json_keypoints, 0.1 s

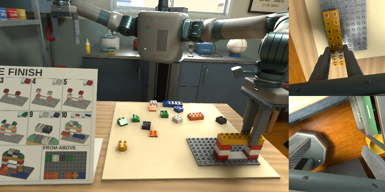R 484 -359 271, 0 0 -100, 0 -100 0, 128. L 652 538 92, 0 0 -100, -87 -50 0, 30. Base. Camera 1198 438 399, -83 -39 -39, -44 90 5
{"right": {"points": [484.1, -358.5, 391.5, 483.9, -284.5, 271.5, 483.9, -432.5, 271.5]}, "left": {"points": [651.8, 537.1, 212.5, 630.0, 524.9, 92.4, 673.6, 550.1, 92.5]}, "base": [0.0, 0.0, 0.000]}

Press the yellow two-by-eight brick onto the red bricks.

{"right": {"points": [484.1, -358.6, 391.2, 483.9, -284.5, 271.2, 483.9, -432.5, 271.1]}, "left": {"points": [651.7, 537.7, 203.4, 635.2, 528.4, 83.4, 668.3, 547.6, 83.4]}, "base": [0.0, 0.1, 0.000]}
